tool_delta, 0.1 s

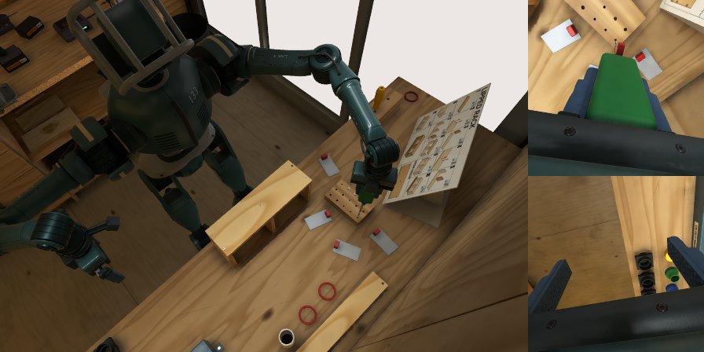R -449 802 229, 0 100 0, 69 0 -73, 110. L 227 921 447, 1 100 -1, 96 -1 -28, 42. Base. Camera 1147, -7 87 49, 100 8 0

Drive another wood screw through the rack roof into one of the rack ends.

R500500500 L501496496500500501490 B500500500
